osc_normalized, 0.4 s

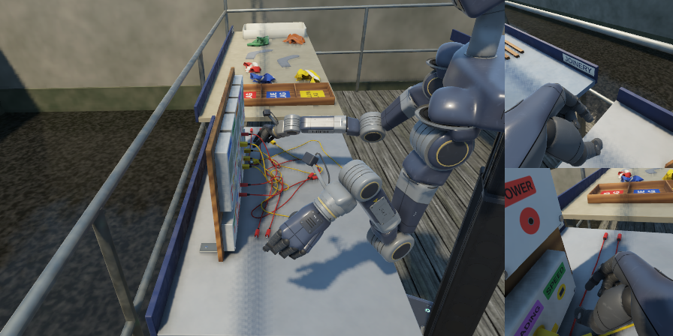R 754 -240 80, 63 25 -73, 40 -92 3, 16, tips 15 25 125, 15 68 125, 7 44 74, -10 40 66, -21 39 60. L 378 461 243, 61 -8 -79, -17 -98 -3, 15, tips 15 -26 124, 15 -68 126, 6 -44 74, -10 -40 66, -21 -39 59. Base. Camera 147 1010 809, 38 -76 -53, -90 -43 -3

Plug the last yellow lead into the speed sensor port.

[-0.031, -0.008, 0.004, 0.001, 0.001, 0.076, 0.67, 0.000, 0.000, 0.000, 0.000, 0.000, 0.000, 0.000, 0.000, 0.000, 0.000, 0.000, 0.000, 0.000, 0.000, 0.000, 0.001, 0.002, -0.001, 0.000, 0.000, 0.000, 0.71, 0.000, 0.000, 0.000, 0.000, 0.000, 0.000, 0.000, 0.000, 0.000, 0.000, 0.000, 0.000, 0.000, 0.000, 0.000, 0.000, 0.000, 0.000]
